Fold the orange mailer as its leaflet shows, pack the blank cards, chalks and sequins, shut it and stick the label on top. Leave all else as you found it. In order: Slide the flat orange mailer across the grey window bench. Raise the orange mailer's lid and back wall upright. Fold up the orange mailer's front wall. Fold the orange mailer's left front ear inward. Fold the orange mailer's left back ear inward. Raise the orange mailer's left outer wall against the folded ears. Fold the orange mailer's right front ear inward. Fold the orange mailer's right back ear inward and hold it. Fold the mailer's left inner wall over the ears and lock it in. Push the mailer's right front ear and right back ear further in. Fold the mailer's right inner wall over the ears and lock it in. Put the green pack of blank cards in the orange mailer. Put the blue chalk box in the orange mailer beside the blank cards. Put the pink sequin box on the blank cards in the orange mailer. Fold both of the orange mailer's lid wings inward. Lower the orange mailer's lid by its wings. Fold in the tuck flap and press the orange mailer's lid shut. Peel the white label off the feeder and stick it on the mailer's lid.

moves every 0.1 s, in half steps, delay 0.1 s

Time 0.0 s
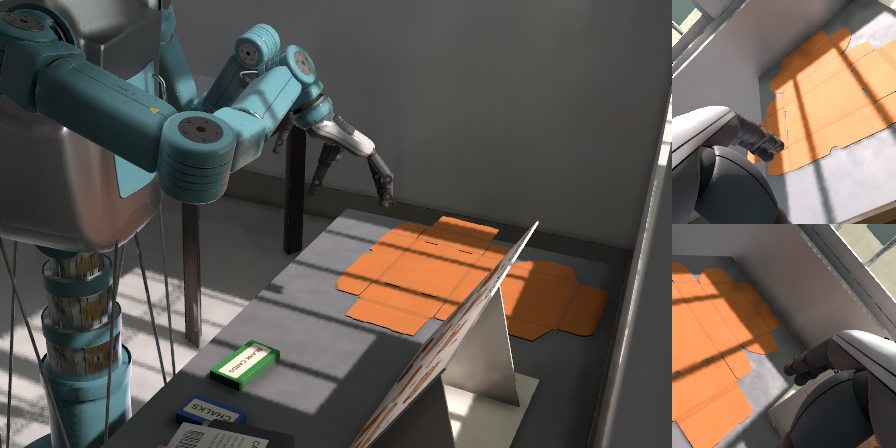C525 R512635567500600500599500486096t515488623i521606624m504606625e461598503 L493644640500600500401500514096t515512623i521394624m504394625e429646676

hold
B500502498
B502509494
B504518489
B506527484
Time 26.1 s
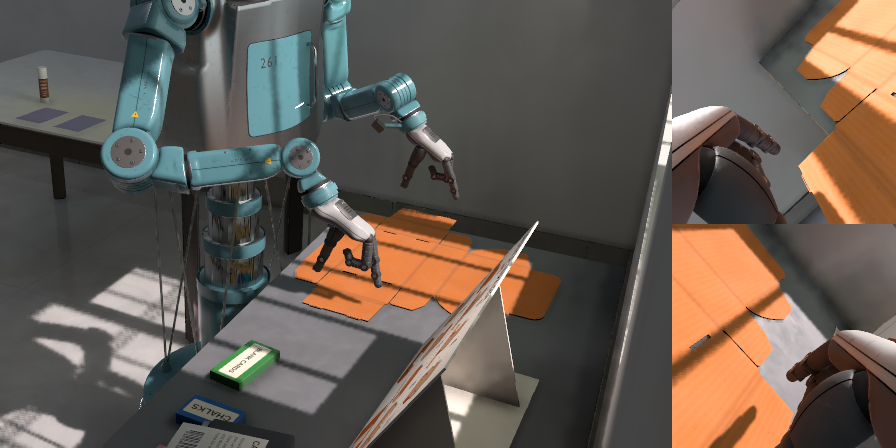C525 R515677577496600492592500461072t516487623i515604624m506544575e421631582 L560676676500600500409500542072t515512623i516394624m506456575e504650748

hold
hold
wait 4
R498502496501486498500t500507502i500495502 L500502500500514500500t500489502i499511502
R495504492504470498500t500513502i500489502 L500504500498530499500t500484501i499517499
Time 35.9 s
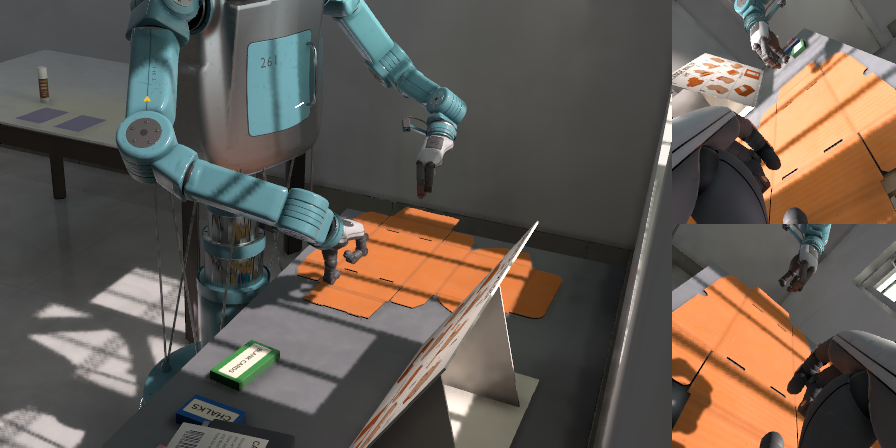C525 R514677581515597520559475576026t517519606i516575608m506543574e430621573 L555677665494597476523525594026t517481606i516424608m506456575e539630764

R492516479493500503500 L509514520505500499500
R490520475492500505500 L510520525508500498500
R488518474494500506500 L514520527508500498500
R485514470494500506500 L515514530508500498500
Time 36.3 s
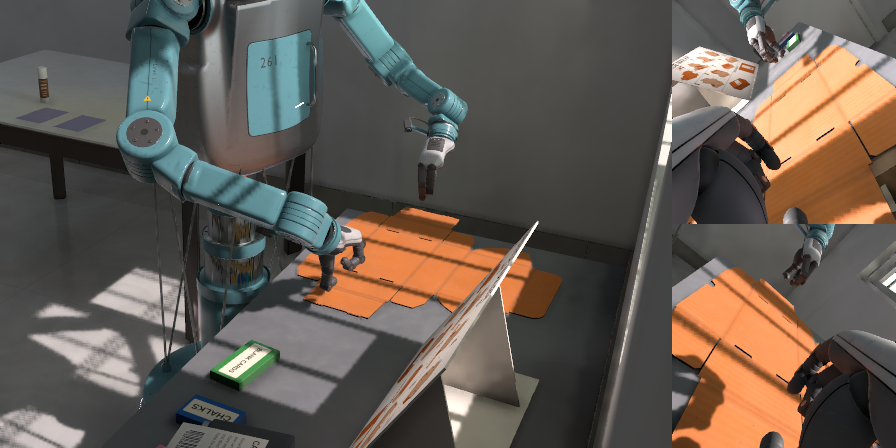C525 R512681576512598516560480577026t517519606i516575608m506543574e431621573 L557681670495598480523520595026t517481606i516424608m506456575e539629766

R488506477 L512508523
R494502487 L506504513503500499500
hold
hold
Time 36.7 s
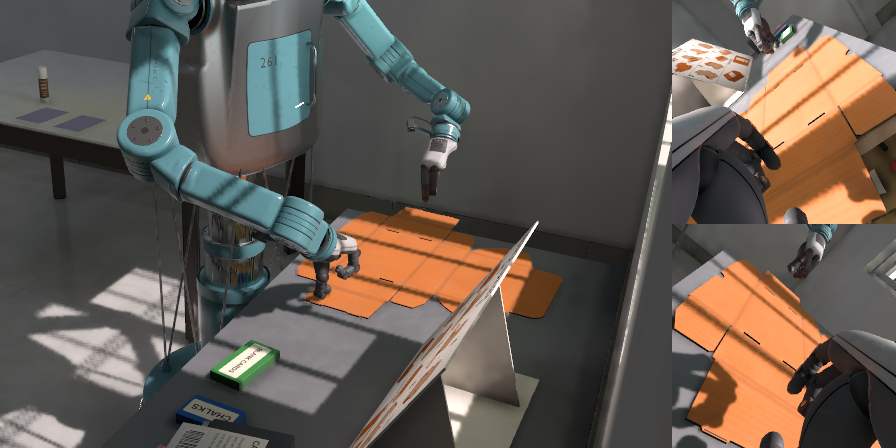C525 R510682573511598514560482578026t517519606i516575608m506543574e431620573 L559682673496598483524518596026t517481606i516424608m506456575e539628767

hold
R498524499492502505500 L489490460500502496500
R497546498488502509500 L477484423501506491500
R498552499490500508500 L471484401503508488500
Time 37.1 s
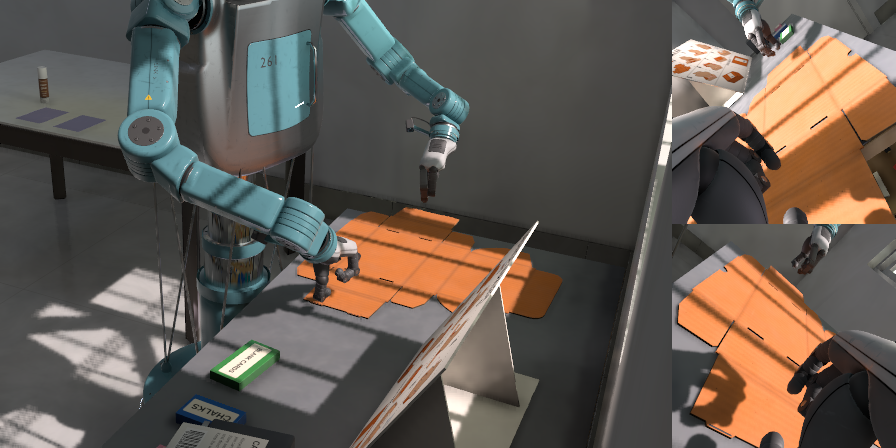C525 R510686573508599510561487578026t517519606i516575608m506543574e432621573 L557680666498599483526517595026t517481606i516424608m506456575e540630762

R502540501 L469492401506510487500
R501524503 L466500402510512487500
L463508403513514487500
L463514403514514488500
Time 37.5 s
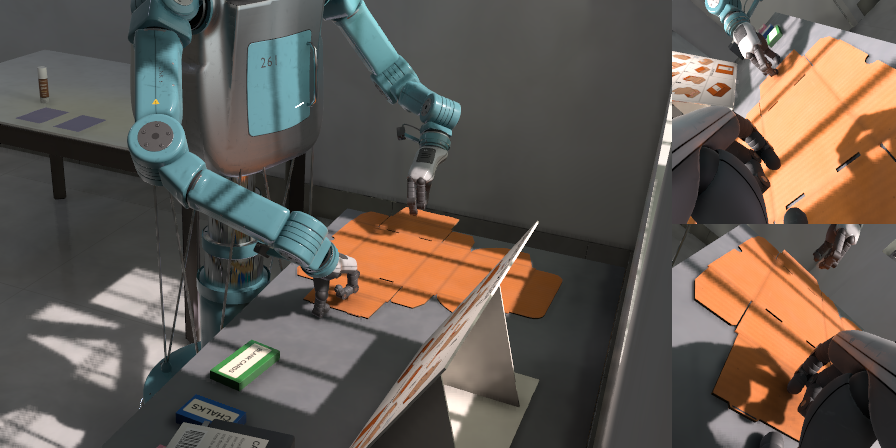C525 R510692573507599508561490578026t517519606i516575608m506543574e434623575 L550680646506599489535508593026t517481606i516424608m506456575e542636742

L464518405514514488500
L467524416512512488500
Rt499499501 L472532431509510489500
L484540460506506494500
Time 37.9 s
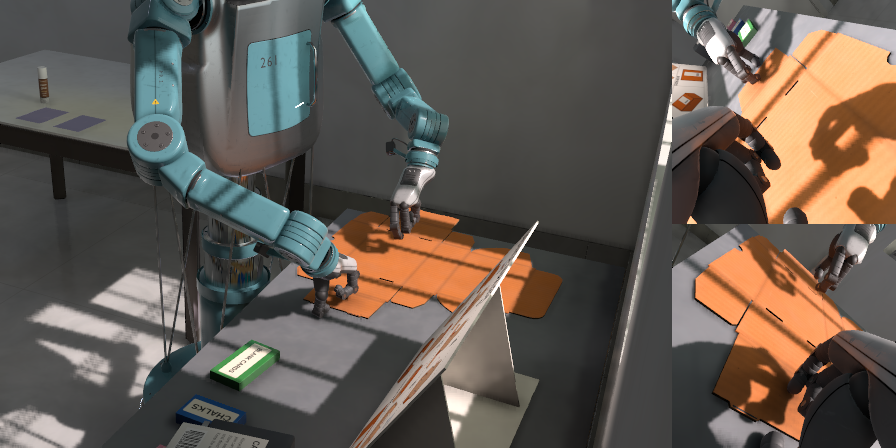C525 R510692573506599508561490578025t517519606i516575608m506543574e434623575 L544684630513599497543497590026t517481606i516424608m506456575e542638725

L495544485
L501540498
L499532502
L500524504i500499501
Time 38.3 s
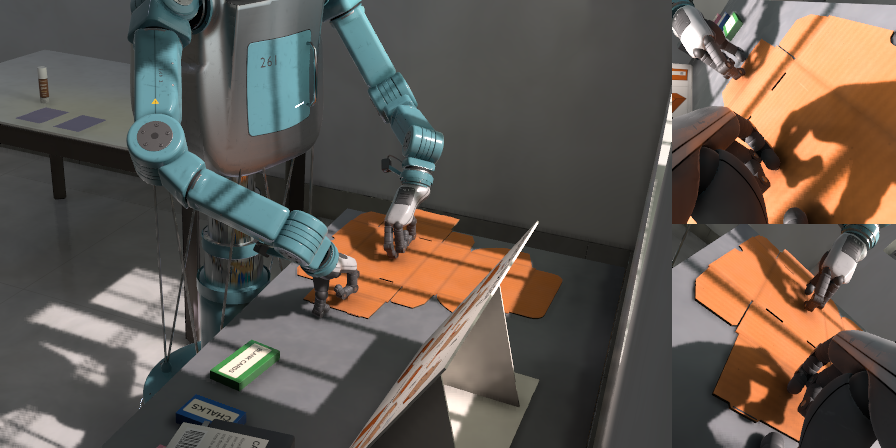C525 R510691573506599508561490578026t516519606i516575608m506543574e434623575 L543692626514599497544496590025t517481606i517426605m506456575e539638718

hold
L500518507i499497504
hold
Rt500499501 Li499496505
R503502502 Lt501501501i499495505
R505502508e500496496 Lt500501501
R508504514 Li499494506
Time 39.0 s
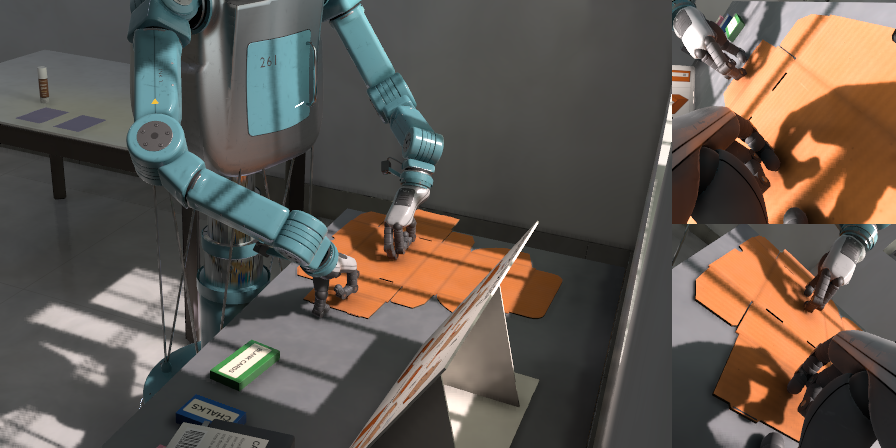C525 R510691573506599508561490578026t516518607i516575608m506543574e434623574 L543692626514599496544497590024t517481606i517427605m506456575e539639718

R508502517t501499500 Li498493506
R510500515 Lt499500500
R505498510 Li498492506
R505494508503500499500t501501500 Li498491506
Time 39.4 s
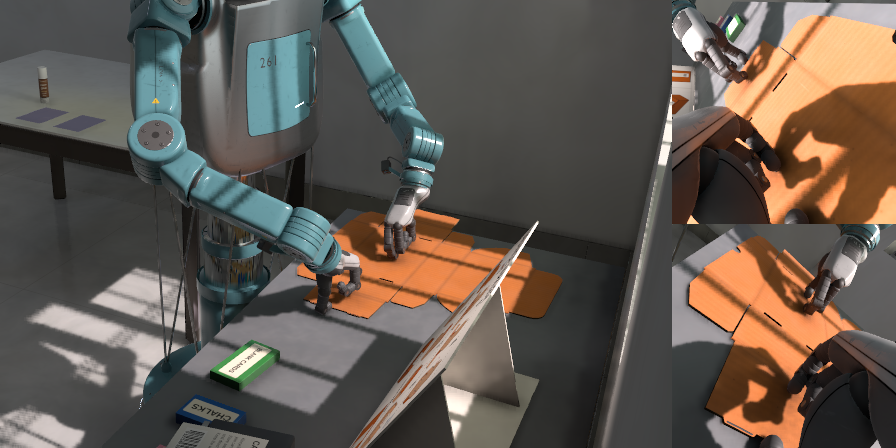C525 R511691575506600508561490578028t516516607i516575608m506543574e434623574 L542691626514599496544497590025t516482607i517428606m506456575e539639718

R505490508504500498500t501502499 Li498490506
R505484508505500496500t502503499 Li498489506
R505482508505500496500t502504498
R505480510507500497500 Li497488506
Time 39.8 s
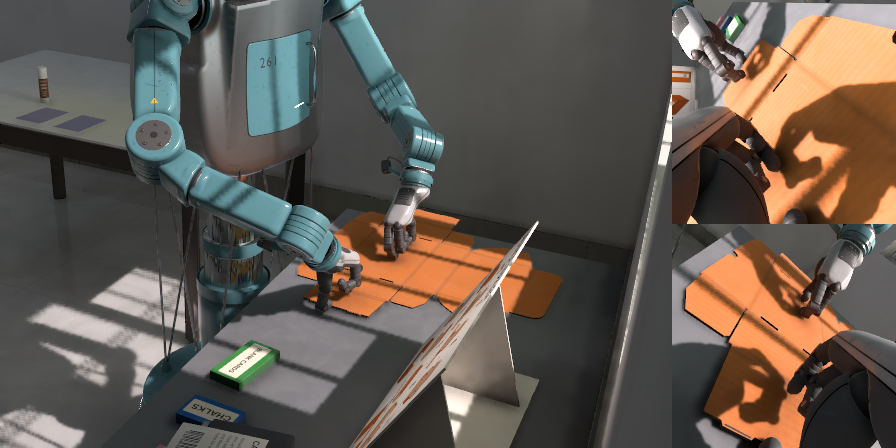C525 R511689576508599509561488578029t516516608i516575608m506543574e433622574 L542691626514599496544497590024t516481607i517428606m506456575e539639718

R507480511507500497500
R508480514507500497500t502505497 Li497487506
R507480516507500497500 Li497486506
R507480519508500495500t502505497
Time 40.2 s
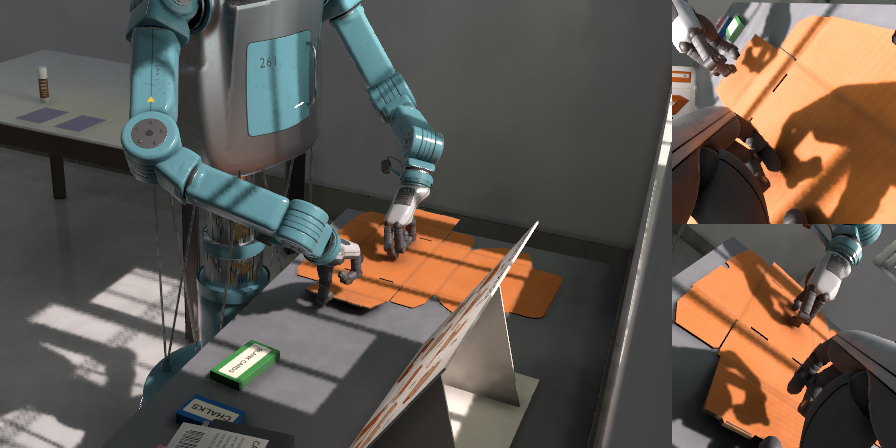C525 R512685576510599512561484578027t516517607i516575608m506543574e432621573 L542691626514599496544497590025t516481607i517427607m506456575e539639718

R510480522508500495500 Li497485506
R512482523508500495500t502504498
R510484525508500495500 Li497485506
R510488525509500496500 Li497484506
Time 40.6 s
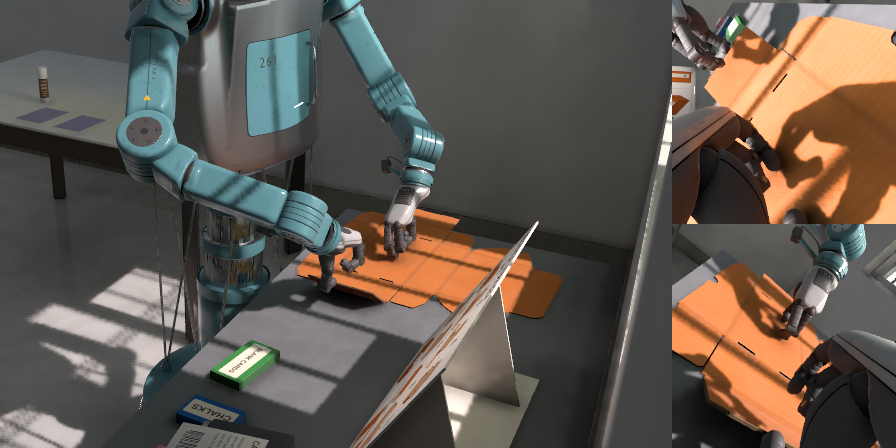C525 R513680579513598516560479577024t517521605i516575608m506543574e430621573 L543691626514599496544497590025t516481607i517426607m506456575e539639718

R510490525509500496500t501500500
R507498516
R499510497499500502500t501498501
R492520483495500504500t501498501
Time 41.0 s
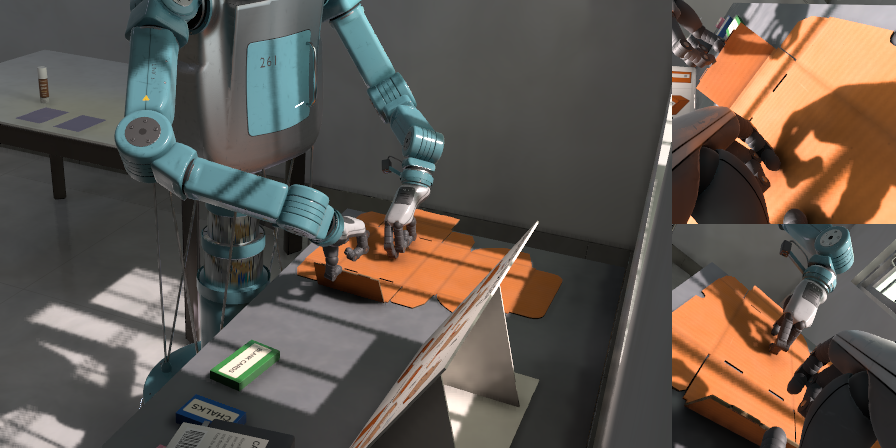C525 R514677582515597519560476576023t517522605i516575608m506543574e430621573 L543691626514599496544498590025t516481607i516426607m506456575e539639719

R488524477494500506500t501497502
R488522474495500504500 Li497484506
R487514471495500504500t500499501
R489508472t498500500 Li497484505
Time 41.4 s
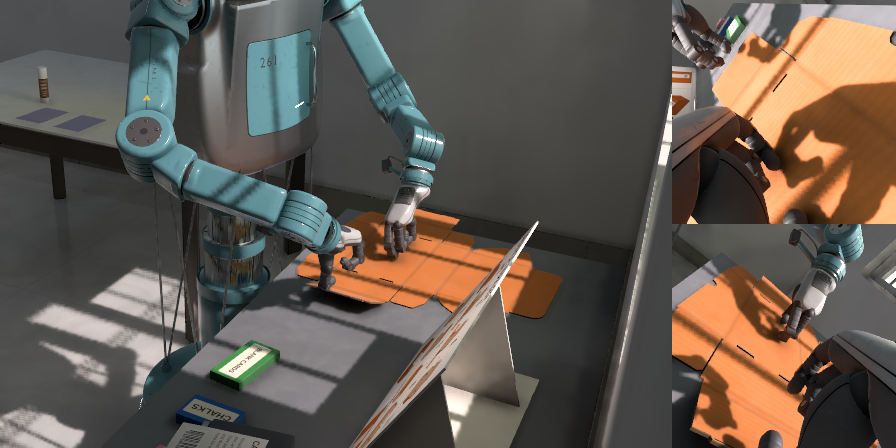C525 R512681577512598515561481577026t518519606i516575608m506543574e431621573 L543691626514599496544498590025t516481606i516426607m506456575e539639719

hold
hold
Li497484505
hold
hold
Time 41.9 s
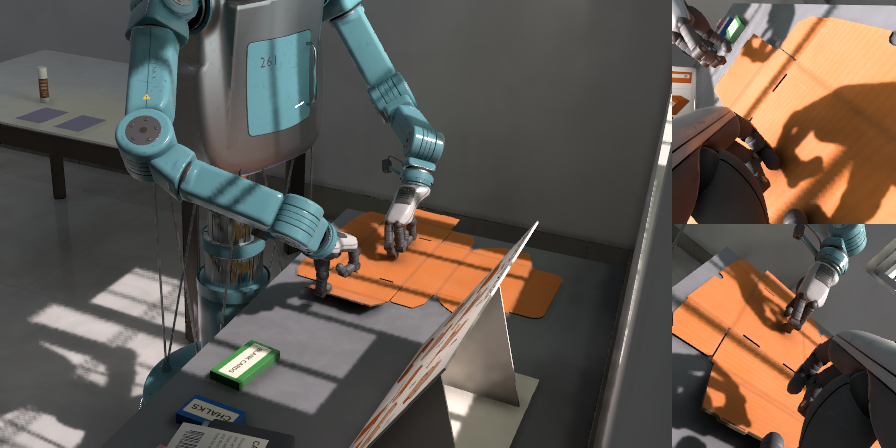C525 R511681575511598514561482577026t516519606i516575608m506543574e431621573 L543691626514599496544498590026t516481606i516425607m506456575e539639719

Li497484505
R502502497
R501504494
hold
R502502497
Li497483505
hold
R503500502498500499500 L499520502507498497500
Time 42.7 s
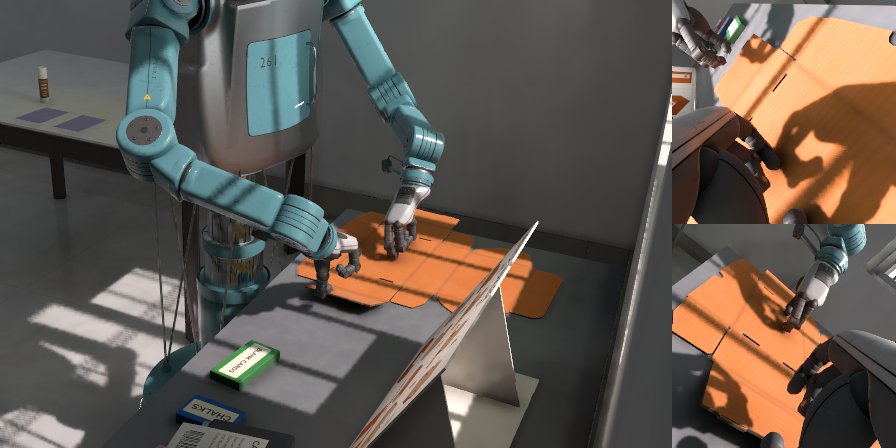C525 R511682574511598514561482577026t516519606i516575608m506543574e431621573 L543691627514599496544498590026t516481606i516425607m506456575e539639719

R512484519489498491500 L500504500507484500500
R518466539481496481500 L503488499505470503500
R522462556475494476500 L512480500504462505500i498489503
R523472563474494473500e466494498 L523474500502460504500i500498501
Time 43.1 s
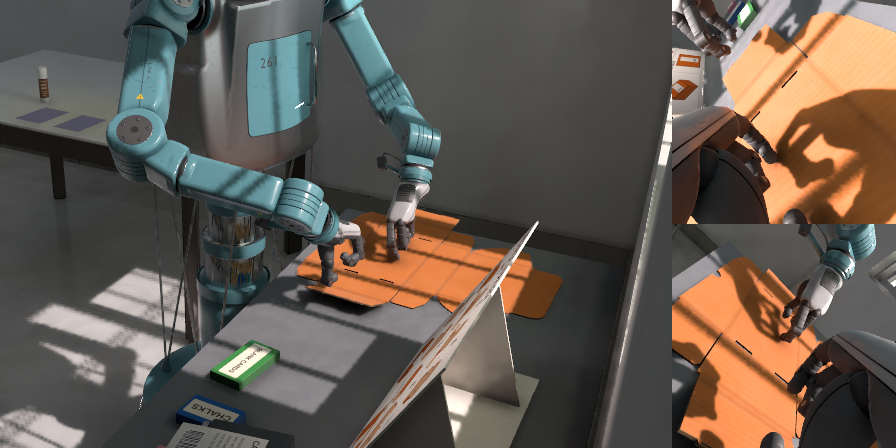C525 R514676580522598502557485581026t516519606i516575608m506543574e425620572 L543689626512599500529496596033t516481606i514409612m506456575e537640719

R524490568474494473500 L538478500502462504500i502512497
R524506568476496474500 L549488500502462504500i502514496
R525516571476496474500 L557494499501462503500i502511496
R524522573474494473500 L558496500500462504500
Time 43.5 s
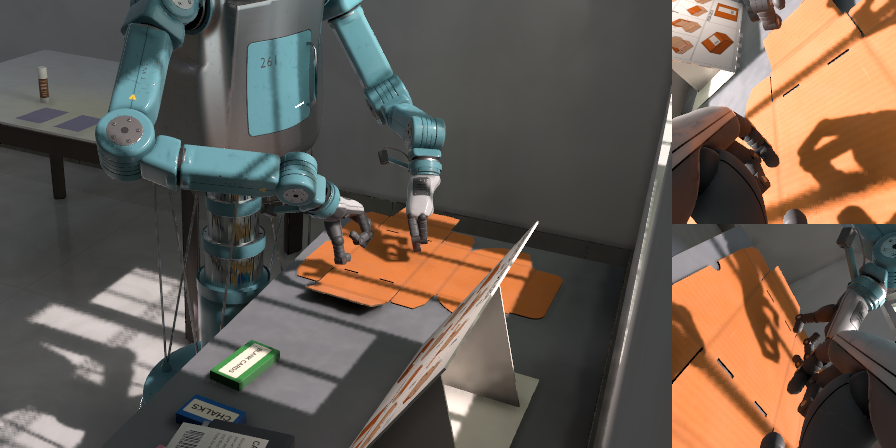C525 R520676594539591486552491585026t516519606i516575608m506543574e421622574 L553685626508600504502496600027t516482606i516423608m506456575e537640718

R523522575474494473500 L557494499500462504500
R524522573474494473500 L557494499500462504500
R524522573474494473500 L557494499501462503500
R525522571474494473500 L557494499501462503500e516488489
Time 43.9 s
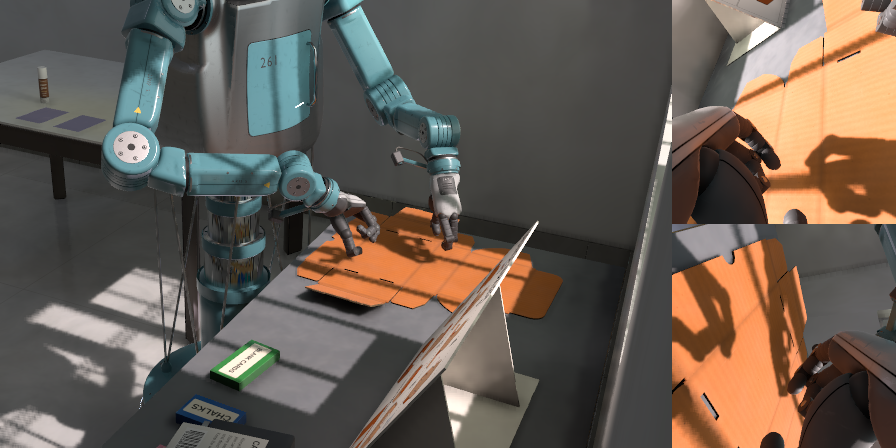C525 R526680609557578472547497588026t516519606i516575608m506543574e421631582 L564684626503600506474495597026t516482606i516424607m506456575e537639716

R525520571473496474500 L557494499500462504500e520486486
R523524566475496476500 L558494500500462504500
R516538547483496482500 L557494499500464504500
R506550525489498491500 L557494499501464503500
